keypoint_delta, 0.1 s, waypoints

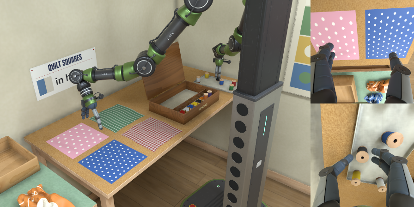R 447 914 2112, 0 100 0, -30 0 -95, 43, tips 0 -30 146, 12 30 147, -12 29 147. L -347 797 1308, 0 100 0, 67 0 -74, 126, tips 0 75 145, 12 -74 147, -12 -74 147. Base. Camera 965, -2 48 88, 100 4 0

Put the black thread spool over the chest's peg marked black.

R501500500497500496500499504t500503500i500498500m500497500 L500500500499500499499500499
